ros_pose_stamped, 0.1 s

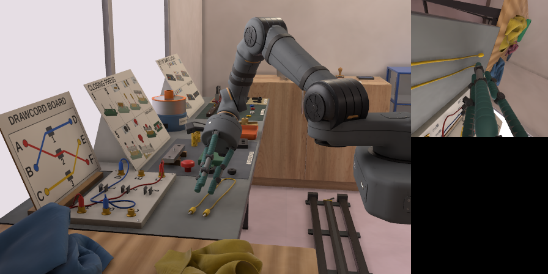R 509 -51 50, 13 79 -59, -81 43 40, 25. Base. Camera 297 1024 457, 18 -95 -25, -98 -19 0
pose: {position: {x: 0.5085, y: -0.0508, z: 0.0501}, orientation: {x: -0.385, y: 0.805, z: 0.370, w: 0.259}}
gripper: {position: 0.0251}
base: {forward: 0.0000, left: 0.0000, turn_left: 0.000}

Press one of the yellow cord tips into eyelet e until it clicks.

pose: {position: {x: 0.5119, y: -0.0420, z: 0.0481}, orientation: {x: -0.385, y: 0.805, z: 0.369, w: 0.258}}
